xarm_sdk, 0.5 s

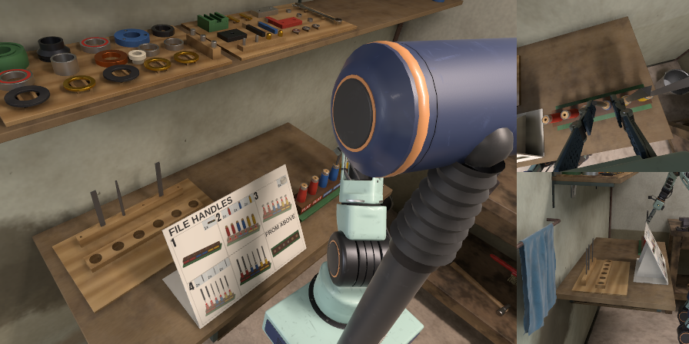R 442 -452 206, 43 6 -90, 13 -99 0, 36. Base. Camera -155 450 942, 57 -50 -65, -59 -80 9
arm.set_servo_cartesian([441.8, -452.3, 205.9, -179.9, -25.9, 7.2])
arm.set_gripper_position(223)
base.move(0.0, 0.0, 0.0)

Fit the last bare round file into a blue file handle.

arm.set_servo_cartesian([480.5, -447.5, 225.0, -179.9, -25.9, 7.1])
base.move(0.1, 0.2, 0.0)
